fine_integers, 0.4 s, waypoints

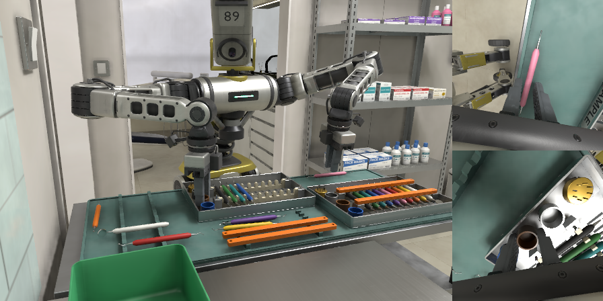R 386 -292 33, 0 0 -100, -70 71 0, 31. L 373 152 41, -14 3 -99, 96 -23 -14, 19. Base. Camera 1096 -644 370, -83 49 -27, 50 86 0
38627,-29217,3348,-11862,29041,-24,3055,37298,15165,4131,-23763,-18756,1286,1935,0,0,0

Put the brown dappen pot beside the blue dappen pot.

38619,-29207,3332,-11855,29048,-18,4555,37303,15183,4152,-23762,-18754,1288,1935,-2,-3,3
